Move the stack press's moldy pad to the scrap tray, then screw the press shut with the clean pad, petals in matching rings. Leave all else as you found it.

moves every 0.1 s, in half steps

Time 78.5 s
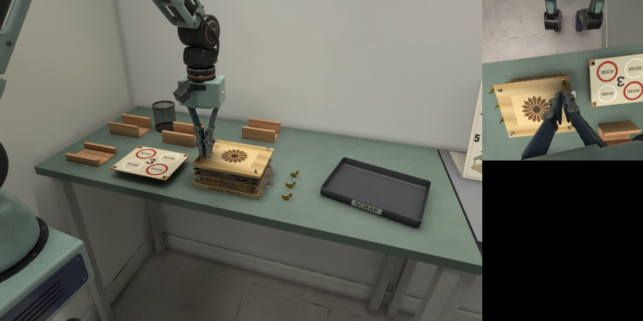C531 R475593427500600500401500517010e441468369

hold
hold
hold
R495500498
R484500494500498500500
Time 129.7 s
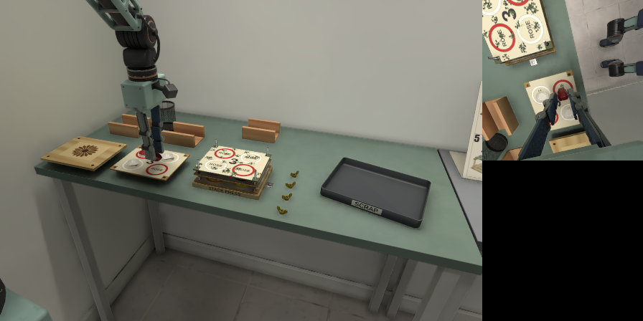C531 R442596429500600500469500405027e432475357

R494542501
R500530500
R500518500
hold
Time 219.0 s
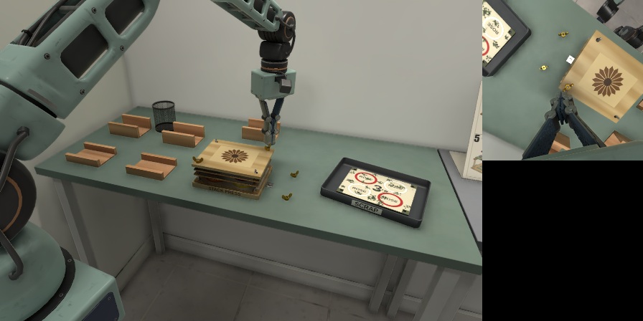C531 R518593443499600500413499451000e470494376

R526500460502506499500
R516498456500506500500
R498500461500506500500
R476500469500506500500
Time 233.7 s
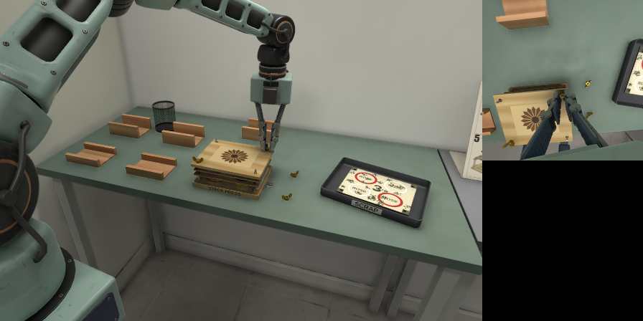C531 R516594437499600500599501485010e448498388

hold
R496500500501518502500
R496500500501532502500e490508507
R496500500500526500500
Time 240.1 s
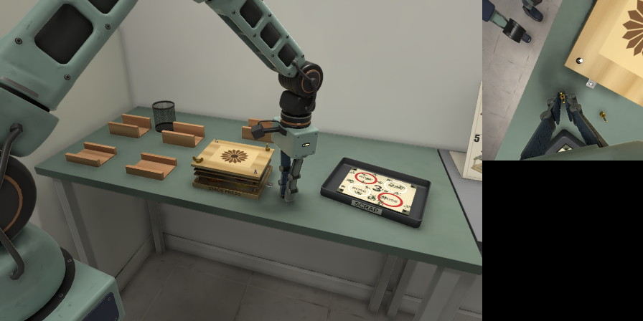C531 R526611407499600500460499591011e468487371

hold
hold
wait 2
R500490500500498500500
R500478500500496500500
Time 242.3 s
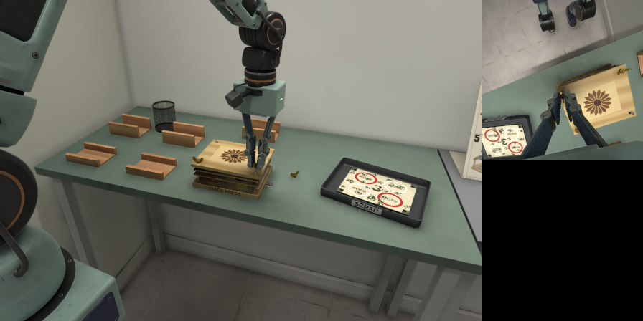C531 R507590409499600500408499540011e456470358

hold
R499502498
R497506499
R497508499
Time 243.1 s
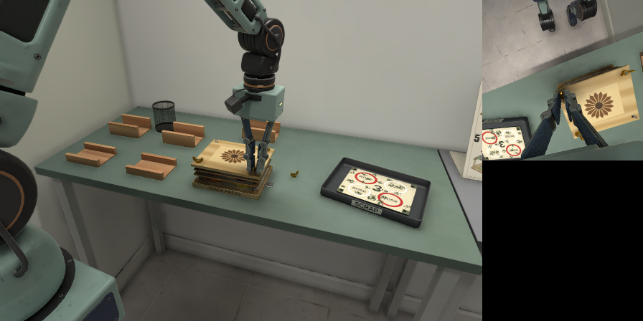C531 R506593409499600500408499540011e456471359

R500508500
hold
hold
R499504498500546500500
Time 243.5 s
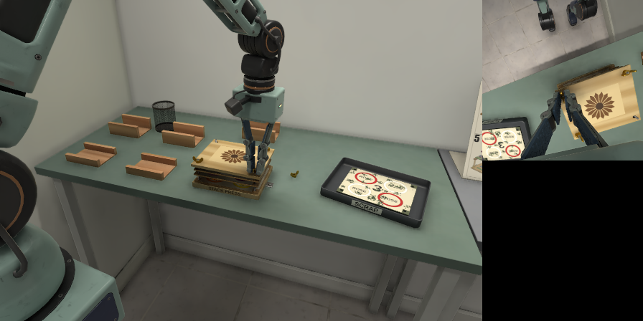C531 R506593409499600500408499540011e457471359

R499504498500592500500
R499504498500610500500e472508525
R500504500498612501500
R498504501498614501500
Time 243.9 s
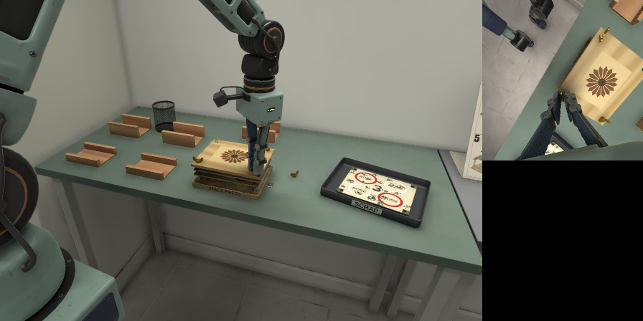C531 R507593409499600501451499587011e452473364

R498504501500606500500
R498504501500566500500
R498504501500524500500
hold
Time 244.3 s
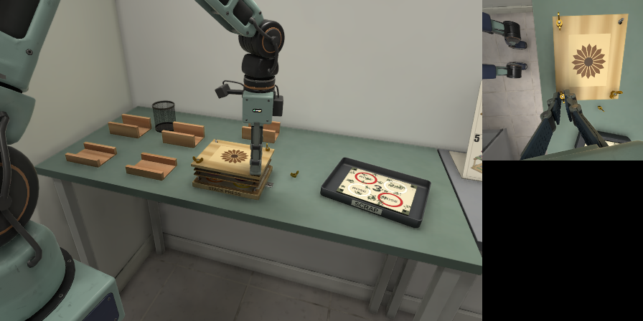C531 R507594409499600500509500600011e448474367

hold
R498504501500502500510
R498504501500500500507
hold
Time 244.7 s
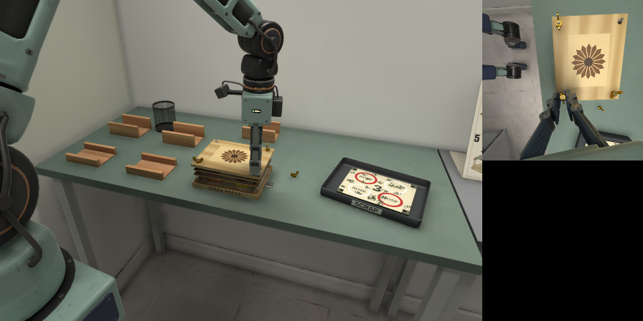C531 R506594409500600500510500600018e448474367

hold
R493498499
R480498500
R470498502
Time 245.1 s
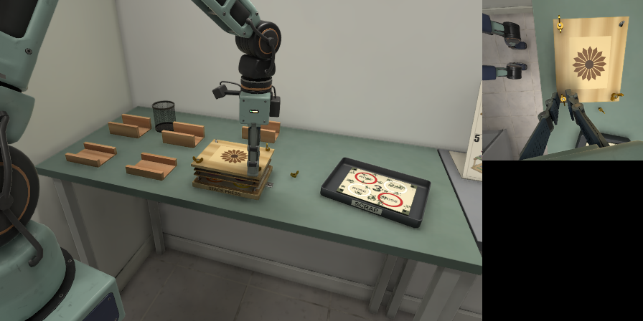C531 R504594409499600500509500600018e447473366

R467496506
R474498505
R487500501
hold
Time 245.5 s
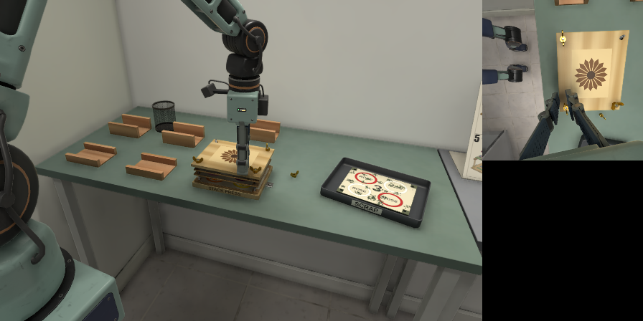C531 R499594410500600500509500600018e444471365

hold
R500500500500500500482
hold
hold
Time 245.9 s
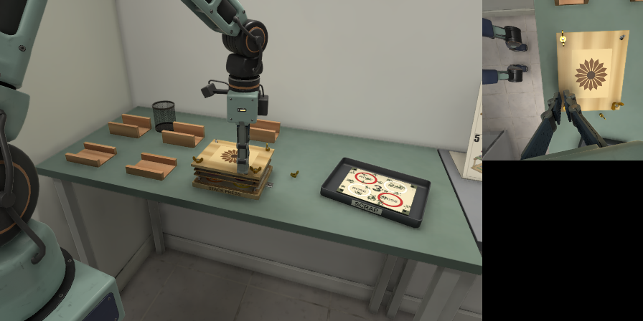C531 R499594410500600500509500600009e444471365

hold
hold
hold
R502498510
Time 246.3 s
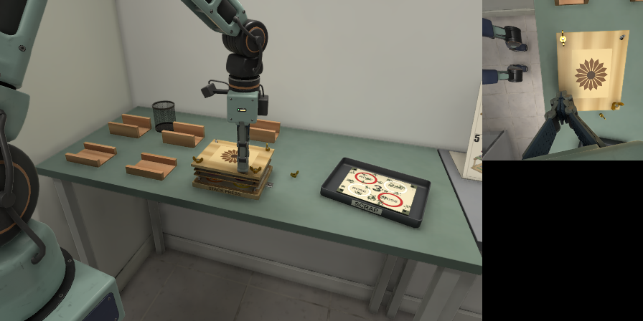C531 R499593410500600500509500600000e444471365

R504494529
R521494532
R546498519500496500500
R561500499501492502500
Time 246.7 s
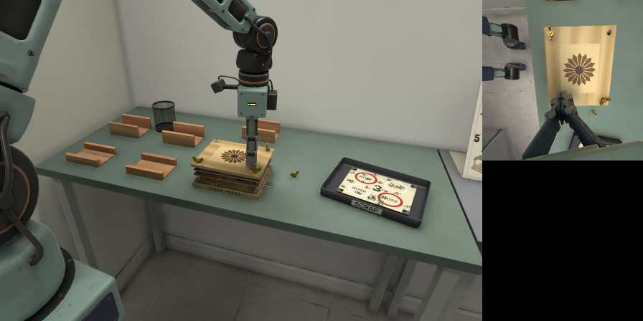C531 R506593415499600500507500600000e447475369

R554502483501490502500
R535500469500490500500
R512500458499490498500
R498500455499490498500
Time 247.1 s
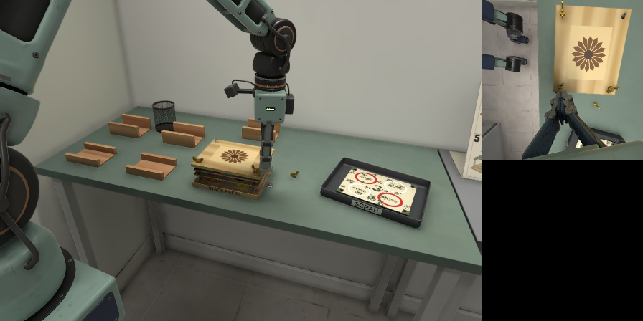C531 R512593408499600500500500600000e452475367

R488500462500492500500
R475498478500492500500
R460500489500490500500
R454500499500490500500
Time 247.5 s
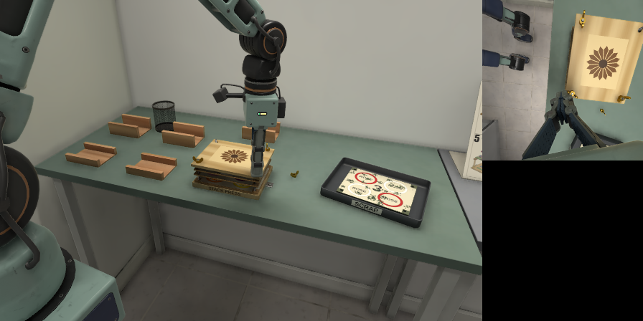C531 R505593404499600500493500600000e450471362

R463500510500490500500
R474500525500490500500
R485500540500492500500
R496500545498492501500
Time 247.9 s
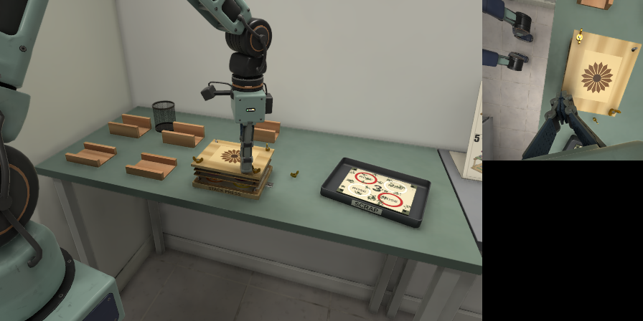C531 R501593410500600500486500599000e447470363

R507502541498490501500
R523502527501490502500
R540500515503490501500
R546500506502490499500
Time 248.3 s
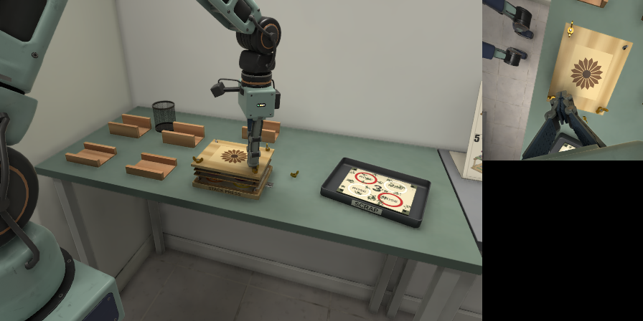C531 R505593415499600500480500598000e450475367

R540500496500492500500
R529500481500492500500
R521500462502490499500
R510500454501490497500
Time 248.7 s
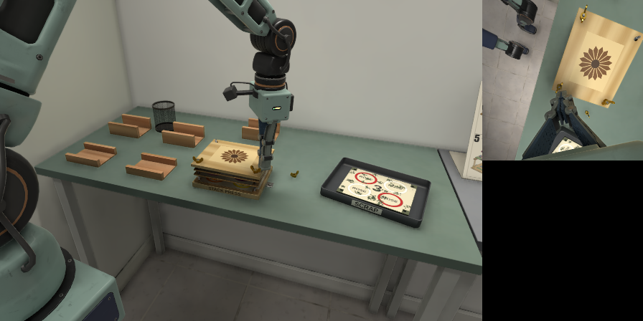C531 R512593410499600500472499596000e454475366

R499500459499490498500
R481500471500490500500
R462500479500492500500
R455500487498492501500
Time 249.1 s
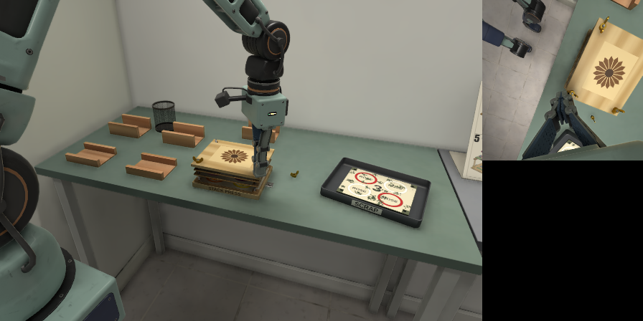C531 R507593404500600501466499594000e452471361

R461500500498490501500
R470500516500490500500
R476500535500490500500
R484500542499492503500
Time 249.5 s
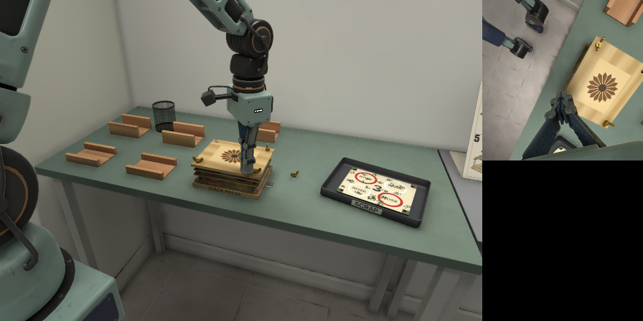C531 R501593408500600500458500591000e449469360

R496500541501492502500e497516523
R514500531500490500500e505516522
R531500526500490500500e520520520
R541502519500492500500
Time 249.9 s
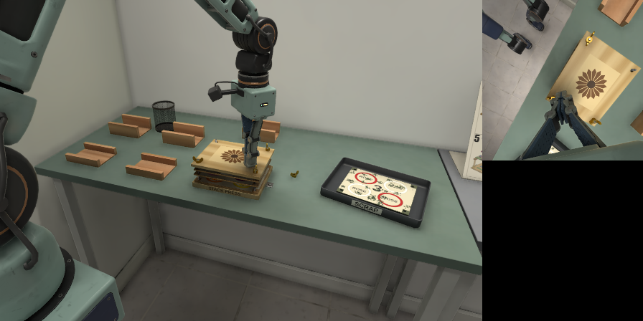C531 R505593415499600500452500588000e451473365

R540502506502492499500
R532500488502490499500
R530498469500490500500
R524500461500490500500
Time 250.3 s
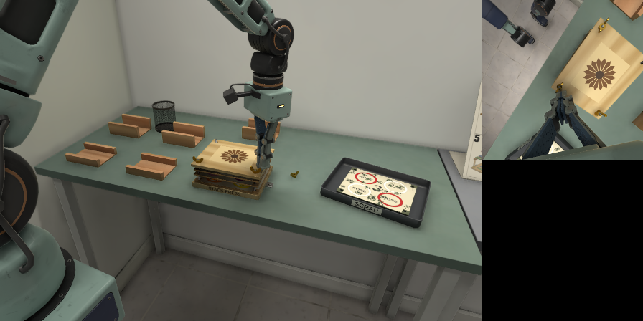C531 R512593411499600500446499584000e455475365

R511500460500490500500
R489500465500490500500
R471500469500492500500
R463500475500492500500
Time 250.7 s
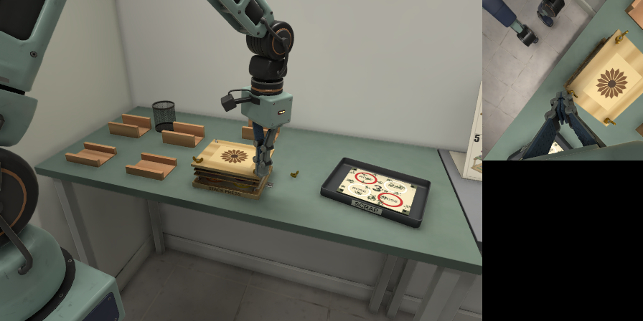C531 R509593404499600501441499581000e455471360

R462500488500490500500
R466500506498490501500
R466500526498490501500
R472500536500492500500
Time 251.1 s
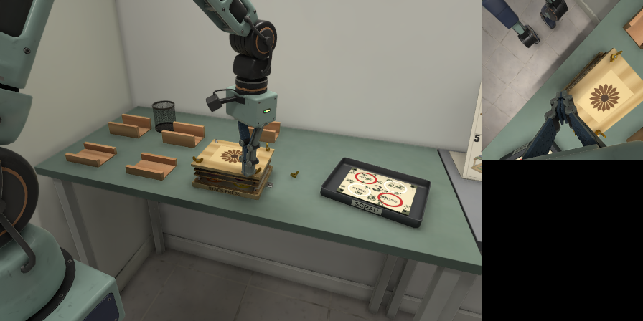C531 R502593405499600500436499576000e451469359

R485500540500492500500
R505500535500490500500
R522500536500490500500
R534502529500490500500
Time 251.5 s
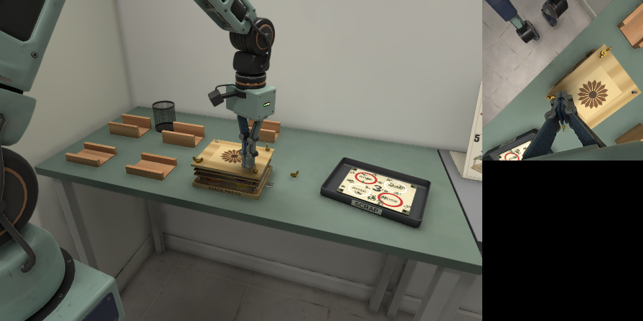C531 R503593414499600500430500571000e452472363

R536502517500490500500
R529502507502494499500
R522504506
R513504505
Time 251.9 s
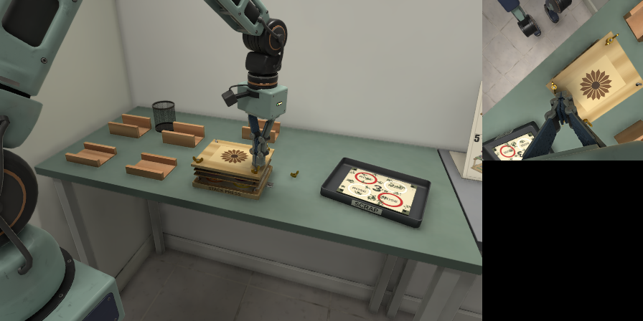C531 R509594416499600500427499569000e456475365

hold
R500502500
hold
hold
R500500500500500500523
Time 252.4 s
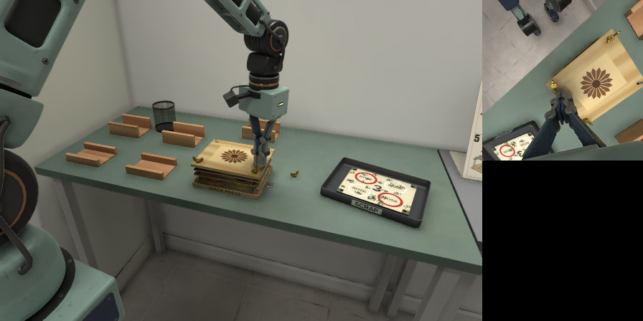C531 R509594416499600500427499569000e456476366

hold
hold
hold
hold
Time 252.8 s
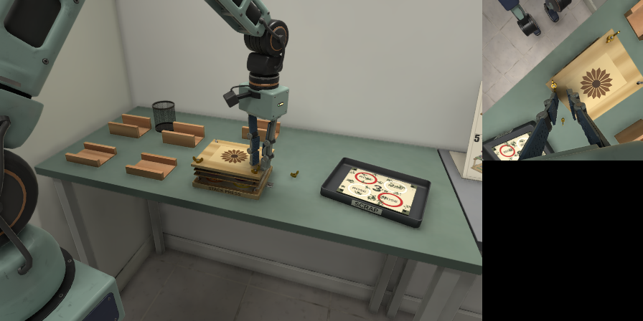C531 R509594417499600500427499569023e456476366

hold
R501500493500504500500
R506500484500514500500
R503500477500522500500
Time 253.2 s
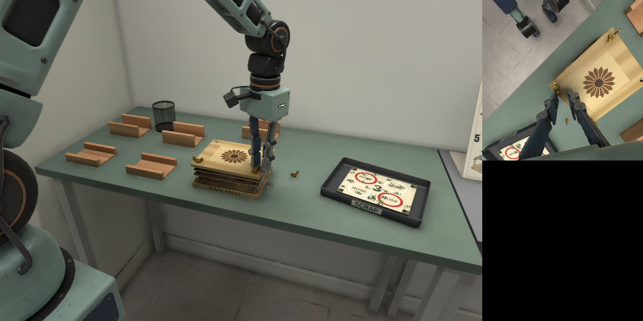C531 R510594414499600500432499574023e456475365

R490498476500524500500
R480498478500524500500
R483500481500522500500
R490500487500518500500
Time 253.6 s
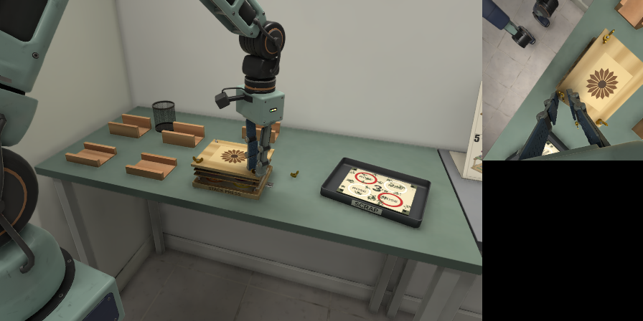C531 R507594410499600501446499584023e453473363

R496500495
hold
hold
R500500500498500501477
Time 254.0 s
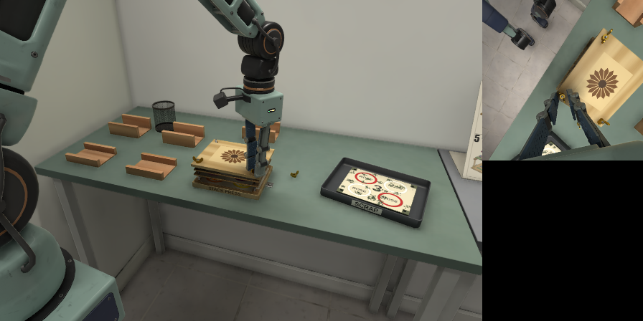C531 R506594409500600501448499585023e453472363

hold
R500500500500500500500
hold
hold
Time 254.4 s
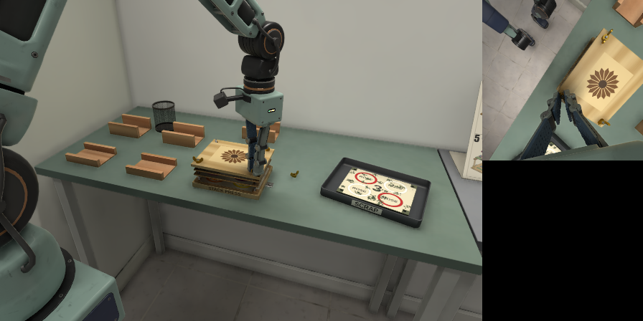C531 R506594409499600500448500585010e453472363

hold
R500500500500522500500
R500500500500562500500
R500500500500590500500
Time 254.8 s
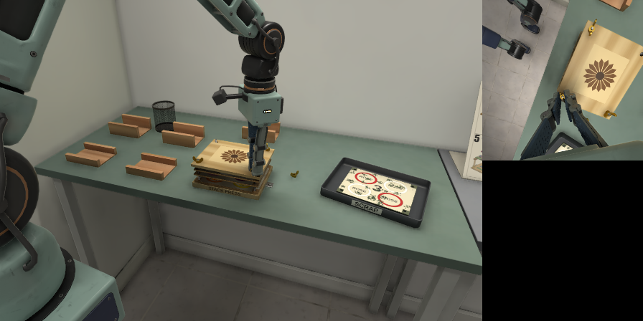C531 R506594409499600500476500597010e452473364

R498500501500598500500
R498500501500596500500
R498500501500598500500e471512524
R498500501500598500500
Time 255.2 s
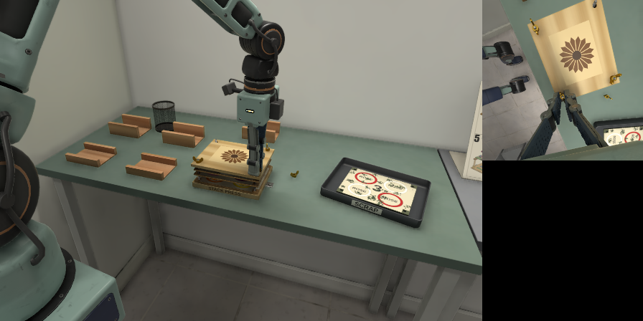C531 R507594409499600501548500588010e447475368

R498500501500598500500
R500500500500576500500
R499500498500538500500
hold
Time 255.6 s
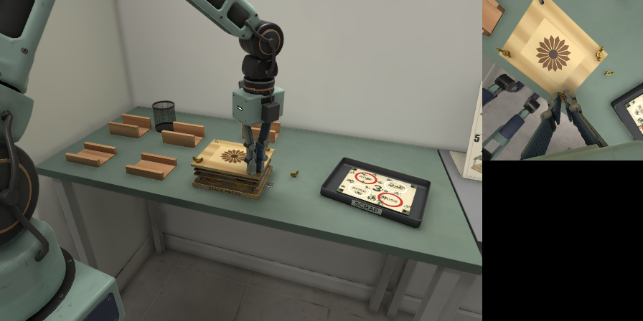C531 R507594409499600501581500559010e443477372

hold
R499500498498516501500
R499500498498532501500
R497500499498524501500
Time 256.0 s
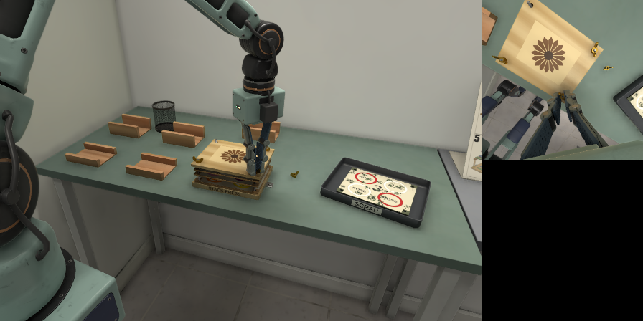C531 R507594409499600501587500549011e442477373

hold
R497500499500506500500
hold
hold
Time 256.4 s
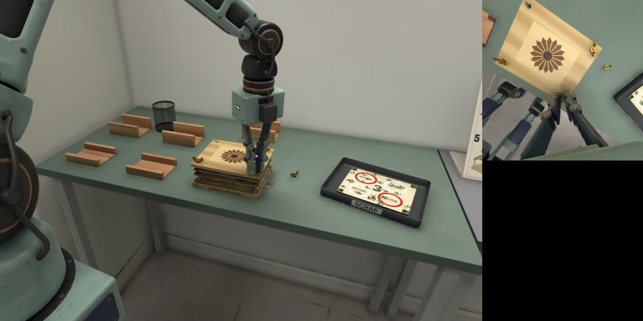C531 R507594409500600501588500548011e442477372

R499500498498506501512
hold
hold
hold
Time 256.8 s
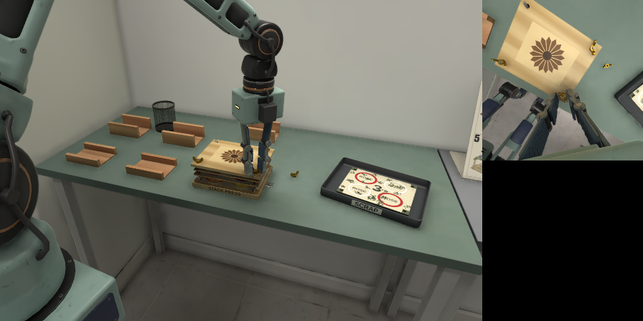C531 R506594409499600500589500546023e442477373

R501496502
R501474502500500500500
R503454503500496500500
R514460511500484500500
